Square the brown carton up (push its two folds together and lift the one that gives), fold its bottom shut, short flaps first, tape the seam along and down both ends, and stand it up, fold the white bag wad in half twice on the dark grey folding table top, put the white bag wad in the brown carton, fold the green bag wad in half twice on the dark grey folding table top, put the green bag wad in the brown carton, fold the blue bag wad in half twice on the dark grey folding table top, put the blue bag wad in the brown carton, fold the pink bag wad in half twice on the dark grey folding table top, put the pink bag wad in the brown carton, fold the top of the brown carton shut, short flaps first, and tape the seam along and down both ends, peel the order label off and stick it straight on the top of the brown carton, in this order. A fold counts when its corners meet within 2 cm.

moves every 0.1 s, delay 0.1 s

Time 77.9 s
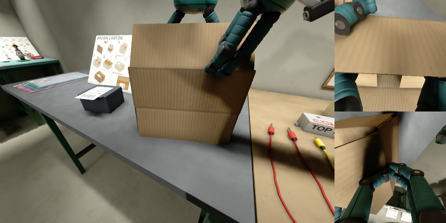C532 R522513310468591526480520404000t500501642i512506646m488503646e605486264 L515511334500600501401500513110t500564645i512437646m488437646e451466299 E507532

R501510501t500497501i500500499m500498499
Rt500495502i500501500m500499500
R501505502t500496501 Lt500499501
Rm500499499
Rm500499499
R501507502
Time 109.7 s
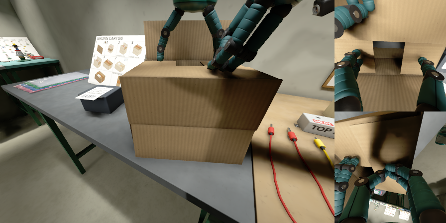C532 R523512309466590527482522404000t500493643i512497641m488503646e609478263 L514508332500600499400500508122t500570645i512430647m488431647e449461299 E507532

Rt500503499i500508505m500498499 L492457504498473489500t500491500i500511500m500510500
Rt500513494i500500501m500491495 L490463505497467487500t500494500i500504500m500504500
Rt500522488i500493498m500484491 L489471507497462485500t500498501m500501500
R502511500t500523487i500491497m500484491 L488478508497459484500t500492502i500510501m500510501
Rt500522488 L488483509496458483500t500500499i500502500m500502500e461500496
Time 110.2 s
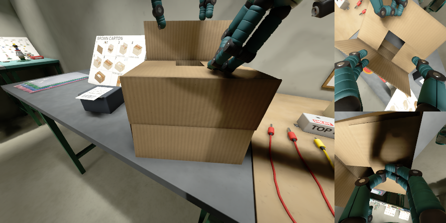C532 R523512309466590527482523404000t500496642i512497640m488500644e609478263 L510489334524597502416522451099t500558646i512442647m488443647e436454299 E507532

L490487509496459483500t500499500i500502500m500502500
Rt500521488i500490497 L494496511497462485500t500502498i500497499m500497499
Rm500485492 L498504512497465486500t500501499
Ri500490496 L500508513497467487500
Rt500521488i500490496 L500511512498471489500
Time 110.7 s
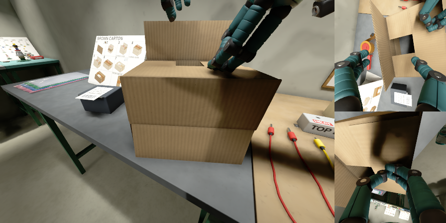C532 R523512309466590527482523404000t500497642i512497641m488500644e609478263 L506485340543588521477533408095t500557645i512445647m488445647e419457297 E507532

Rt500522488i500489496 L501516509499480492500
L501519504499490495500
L500520500499496498500
L500517496500499500500
L500512492
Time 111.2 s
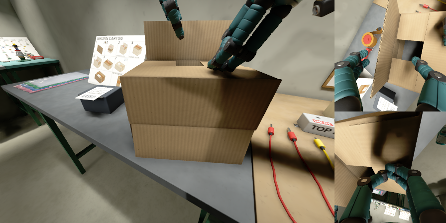C532 R523512309466590528482523404000t500498643i512497642m488500645e609478263 L506494342545584530505532405096t500557645i512444647m488444647e414463296 E507532

L500507488499501500500e494499498
L498505487497502501500
L498505486495502502500
L498505485493503502500
L498507485492504502500
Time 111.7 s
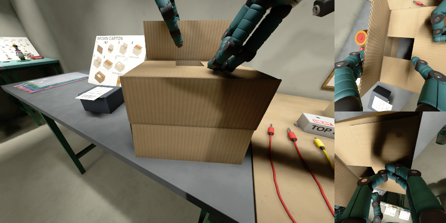C532 R523512309466590528482523404000t500498643i512497642m488500645e609478263 L505497334544586525502528404097t500557645i512443646m488443646e411463295 E507532

L497508484492504502500
L498510484491504502500i500503501m500504501
L497514484489505502500i500505501m500507501
L497517485487505502500i500506501m500509502
L498519487487505502500i500507501m500512502
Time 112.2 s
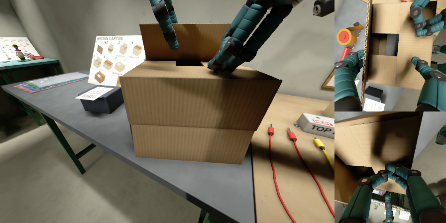C532 R523512308466590528482523404000t500498643i512497642m488500645e609478263 L503501326543590509493513401102t500557645i512440646m488436645e411465295 E507532

L499521490490504502500i500507501m500513502
L500522493494503501500m500515502
L502521495496502501500i500501501m500514503
L503520496497502501500i500498500m500514503
L504517497m500514503
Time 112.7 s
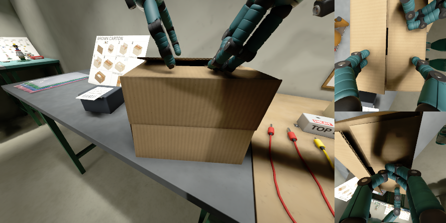C532 R523512309466590528482523404000t500498643i512497642m488500645e609478263 L503508322541591499488504401097t500558645i512447647m488440645e411470295 E507532

L503513498m500515502
L503513499i500499500
L503514499m500514503
Lt500499501
Lm500514502
Lm500515502
Lt500499501
L503514498m500515502
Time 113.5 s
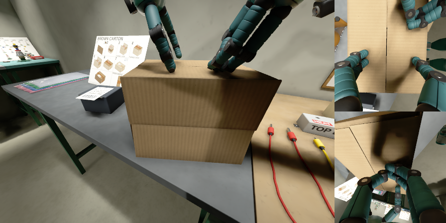C532 R523512309466590528482523404000t500498643i512497642m488500645e609478263 L503510322541591498488504401097t500558645i512444647m488443646e412471295 E507532

hold
Lm500516502
Lt500498501
hold
hold
Lm500517502
hold
hold
Lm500518502
hold
hold
Lt500497501
hold
Lm500519502
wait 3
Lm500520501
Lt500497500
hold
Lt500496500
R503505501t500519489i500491496m500486492 L501506498
R506485501t500503497i500506502m500501498 L498487499t500496501
R511466502498502500500t500479502i500524505m500518501 L496467501t500505501i500493500m500511503e500480500
R513455500499505500500t500473502i500528503m500531501 L496455504t500509500m500500503e503473499
